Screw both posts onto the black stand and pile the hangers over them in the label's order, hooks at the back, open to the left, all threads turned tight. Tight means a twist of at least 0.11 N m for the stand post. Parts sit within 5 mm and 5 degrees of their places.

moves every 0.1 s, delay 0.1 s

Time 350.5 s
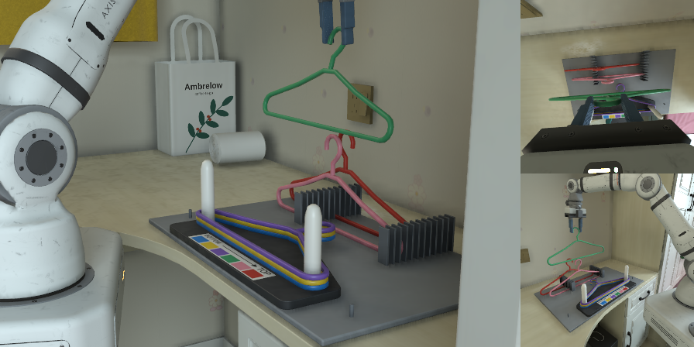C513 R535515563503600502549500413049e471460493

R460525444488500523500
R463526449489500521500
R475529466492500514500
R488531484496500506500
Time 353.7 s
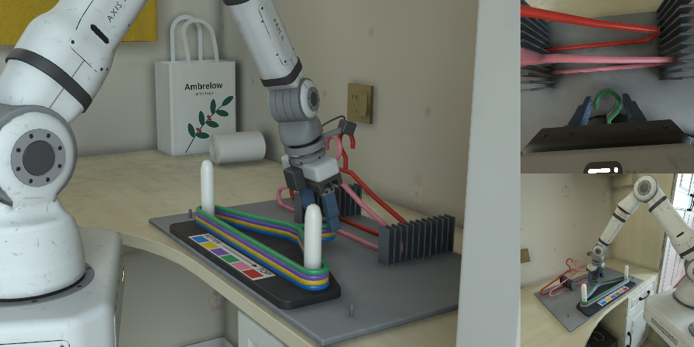C513 R531592544525596515549500413061e475464495

R500497499
R500487500
R499473500
R499456500
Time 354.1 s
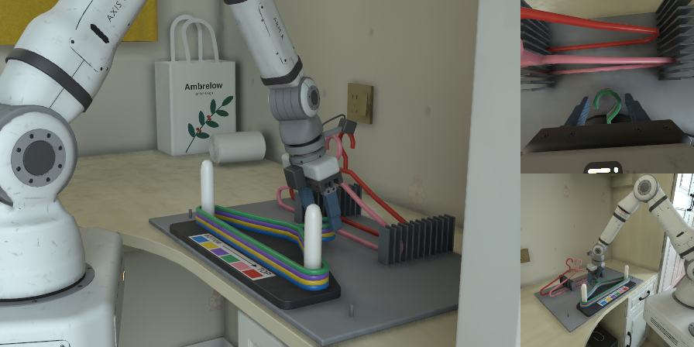C513 R531591544525596515549500413064e474463494

R499445499
R499438499
R499437501
R500439508499500502500
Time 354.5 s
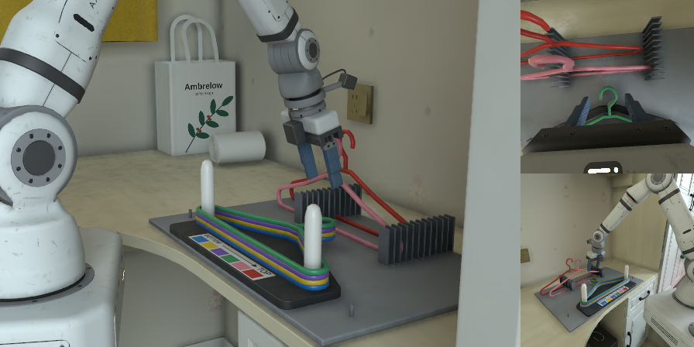C513 R530569544525596515549500413064e465453484

R503446517497500504500
R508465535497500505500
R511486548497500505500
R510504543497501505500
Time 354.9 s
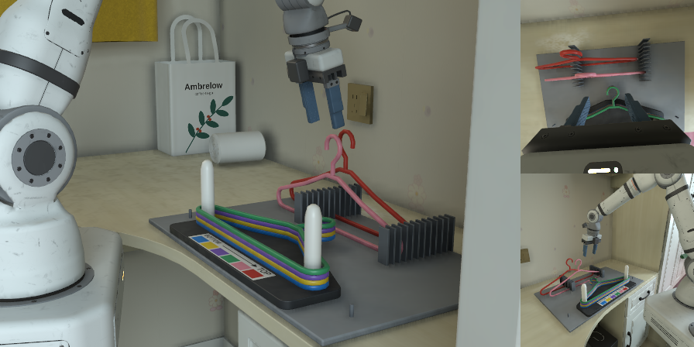C513 R532547551521597512549500413064e462451483

R506511528497501504500
R503508512499500502500
hold
hold
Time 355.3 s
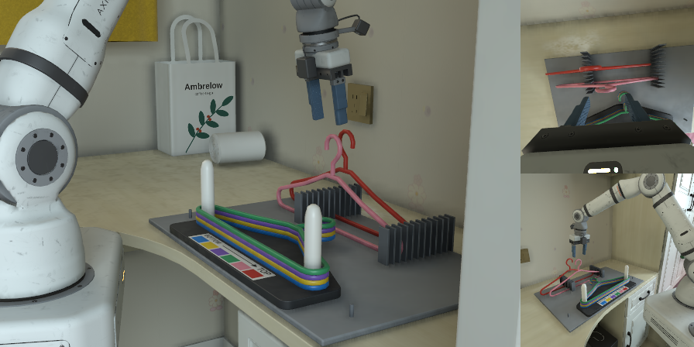C513 R534549564515599508549499413064e468459493

hold
R502513501
R504527502
R506533503
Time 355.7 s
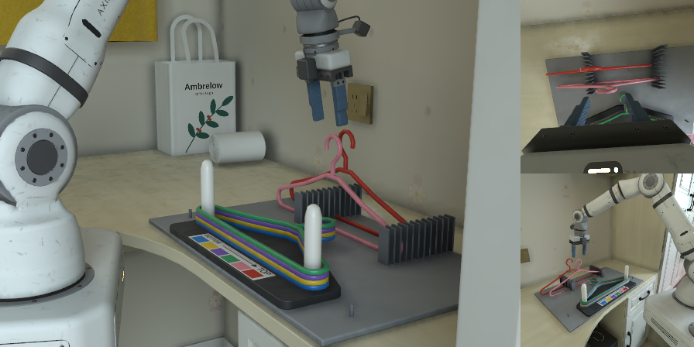C513 R535551564516598509549500413064e469460494

R505530503500500500460
R502518501500500500460
R501506500500500500460
hold
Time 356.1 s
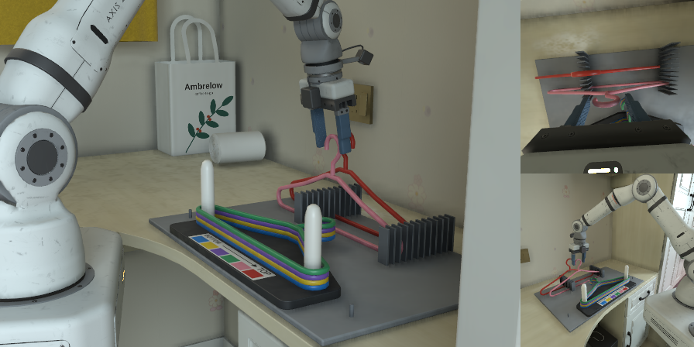C513 R537563566515598508549500413064e473464498

hold
hold
R499500500
R499500500500500500460
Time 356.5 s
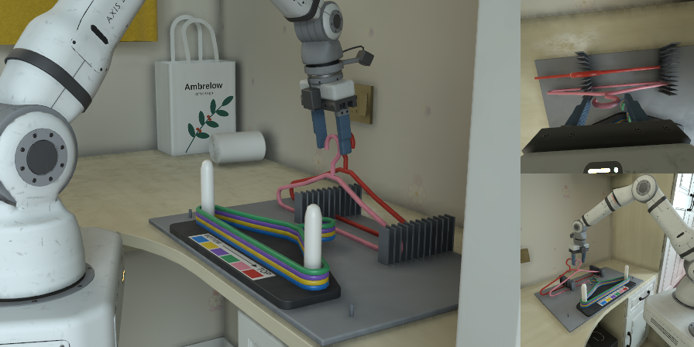C513 R537563565515598508549500413058e473464498

R500500499500500500460
R500500500500500500490
R500497500500500500490
R500484500500500500490
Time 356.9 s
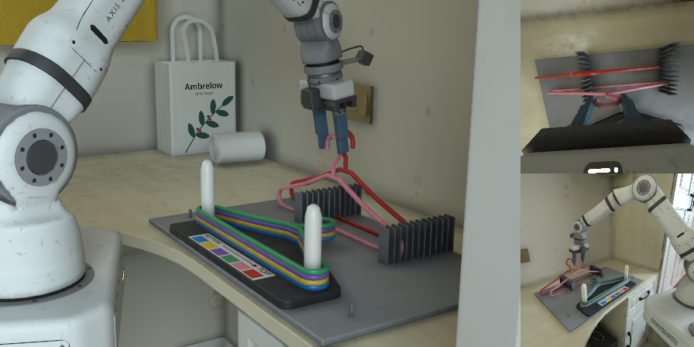C513 R537563565515598508549500413049e473464498

R500466500
R500448500
R498438498499500501500
R490440487497500506500
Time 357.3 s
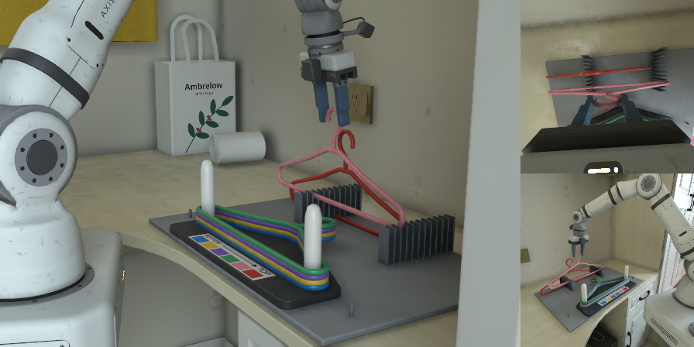C513 R537547565515598508549500413049e470461495

R479448474494500512500
R467464459490500518500
R458477449487500523500
R454485444486500526500
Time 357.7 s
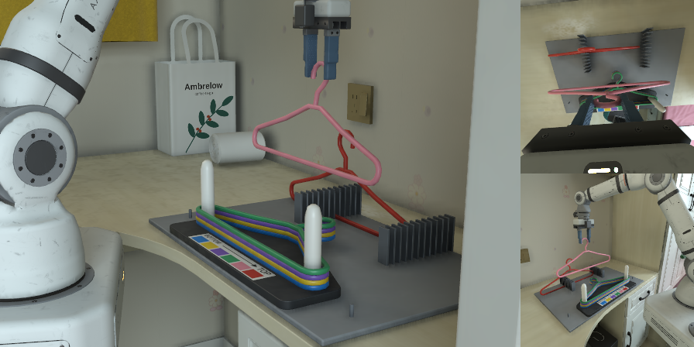C513 R526528552496600498549500413049e466455488

R457489447487500525500
R470505464491500517500
R485520482495500508500
R495519494
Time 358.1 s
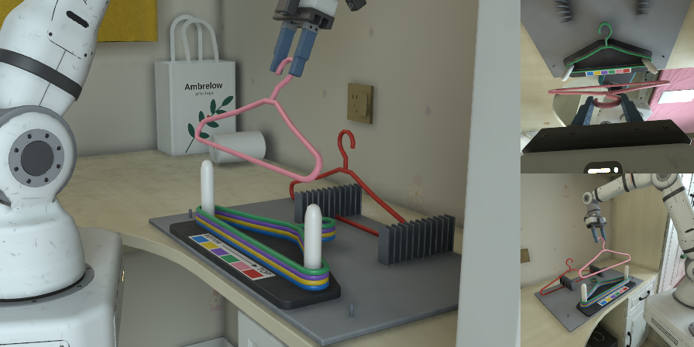C513 R512526534469593483549500413049e464452482

R499508498499500501500
hold
hold
R500513500
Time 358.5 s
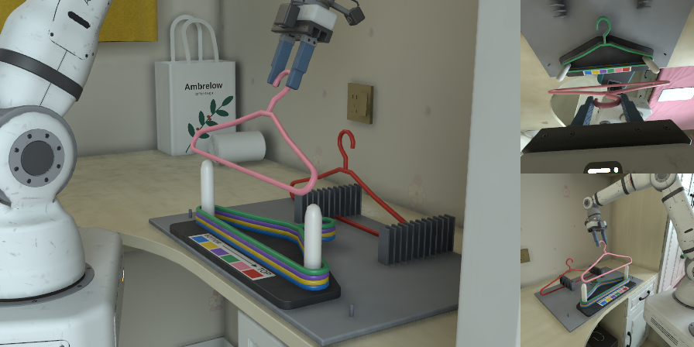C513 R511530533467593482549500413049e465452482

R501526500
R507531504502500497500
R514528508504500493500
R520523511506500489500
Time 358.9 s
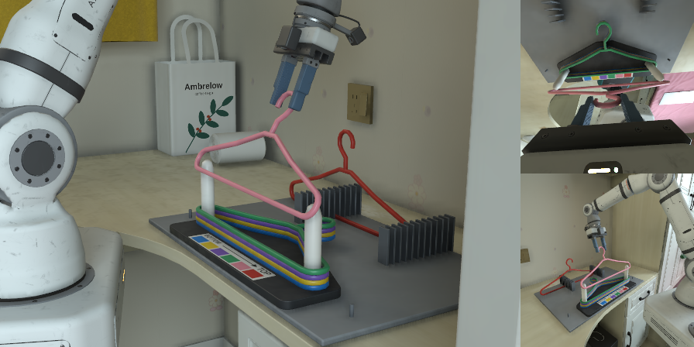C513 R513540534470594483549500413049e467454484

R524522513507500486500
R523524512508500485500
R521526511509500484500
R518529509509500484500
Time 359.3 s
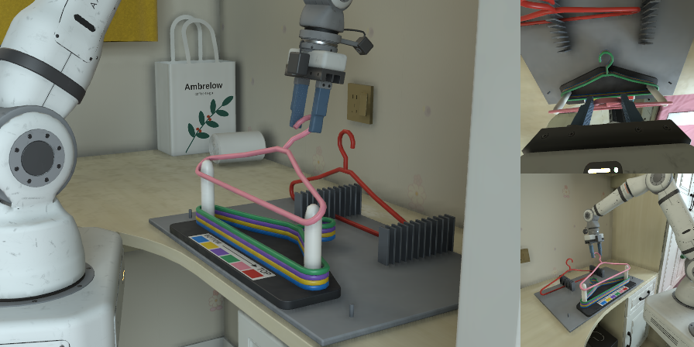C513 R522550539487599493549500413049e468455485

R516531509508500484500
R513536507508501484500
R511541506509500484500
R508543504508500486500
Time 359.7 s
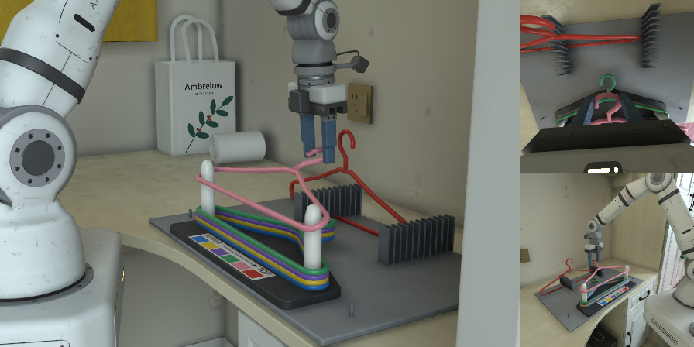C513 R528565543510599505549500413049e467455485

R506542503506500488500
R505540502504500492500
R504536502503500494500
R503529501
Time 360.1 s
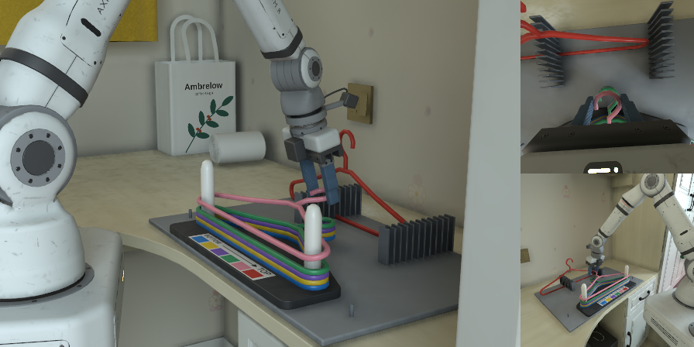C513 R531582544523596513549500413049e471458490

R502522500
R501512500
R500504500
hold
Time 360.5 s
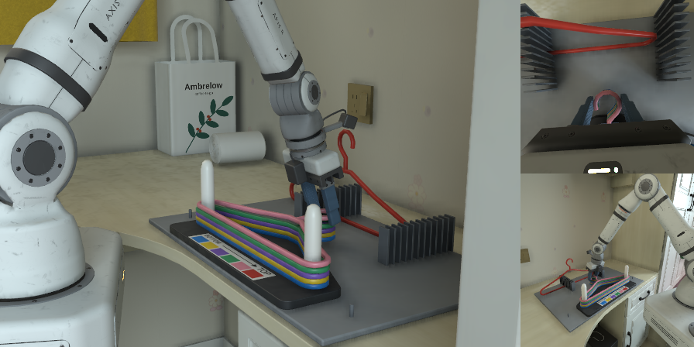C513 R531590545525596514549500413049e474462494

hold
R500501499500500500515
hold
hold
R500500500
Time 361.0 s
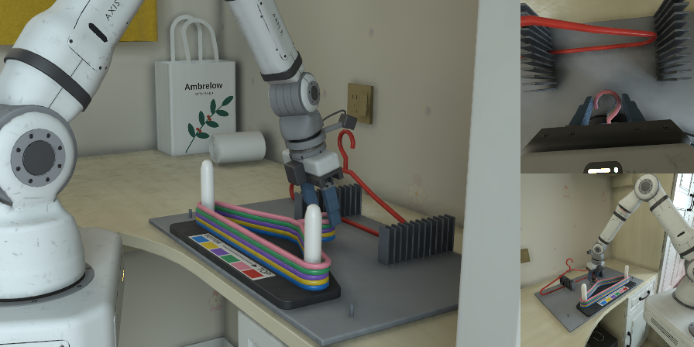C513 R531590544525596515549500413058e474462494

hold
hold
R500491500
R499477500
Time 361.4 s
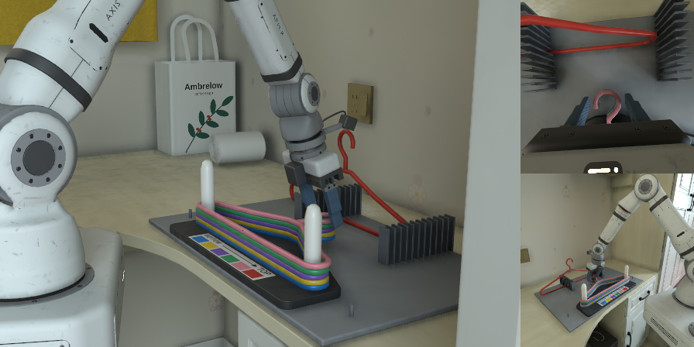C513 R531590544525596514549500413064e474463494

R499460500
R499445500
R499435500
R498432500
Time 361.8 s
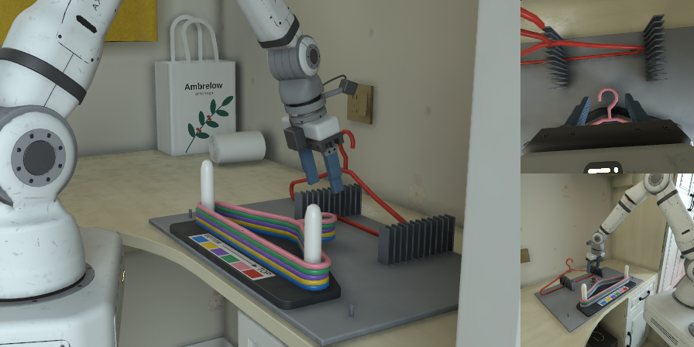C513 R531571544526596515549500413064e468456487

R500442503498493499500
R503457509494481498500
R505474514491468496500
R506485517489457495500
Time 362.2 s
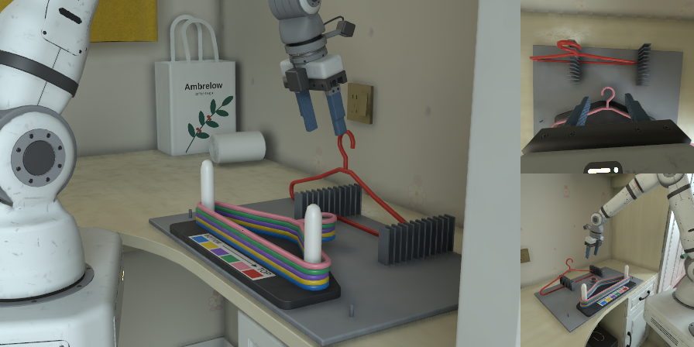C513 R531549547525596514564494423064e460449479

R506493518487452494500
R507497519487450493500
R507500519487450493500
R506500519488450494500
